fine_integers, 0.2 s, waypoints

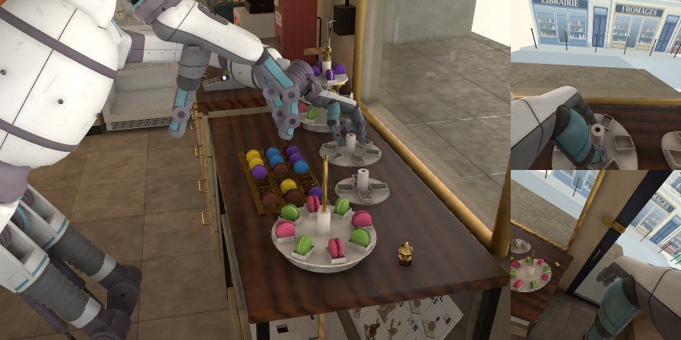R 503 -547 1302, -1 0 -100, 100 1 -1, 119, tips 21 -14 152, 30 130 154, 6 130 155. L 830 231 908, 19 -54 -82, -94 -34 0, 28, tips 21 -25 153, 22 -91 155, 9 -54 93. Base. Camera 532 -1166 1563, 0 88 -47, 100 -2 -4
50326,-54745,130230,-22067,-22272,58,11900,2133,-1365,15189,2993,12962,15359,577,13028,15450,83030,23075,90798,22115,-15539,6987,2760,2107,-2485,15349,2179,-9121,15511,891,-5447,9253,0,0,0

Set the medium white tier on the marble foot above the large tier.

50336,-54745,130235,-22066,-22270,60,11900,2124,-1353,15192,2996,12954,15362,572,13023,15453,83044,23065,90843,22116,-15535,6982,1890,2107,-3084,15349,2279,-8421,15511,890,-5408,9215,3,1,-1
